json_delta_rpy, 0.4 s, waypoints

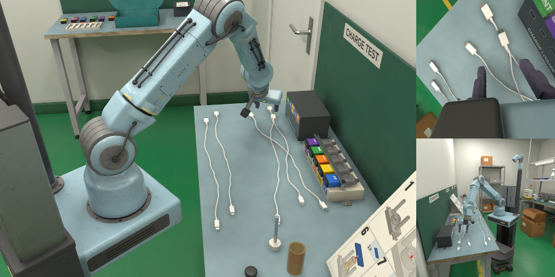R 661 65 880, 41 29 -86, 49 -87 -6, 55. Base. Camera -250 -754 1525, 53 65 -54, 76 -65 -3

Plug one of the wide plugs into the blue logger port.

{"arm": {"position": {"x": 14.3, "y": 3.9, "z": -20.5}, "rotation": {"roll": -3.2, "pitch": -1.7, "yaw": 11.3}}, "base": {"forward": -0.1, "left": -0.1, "turn_left": 0.0}}
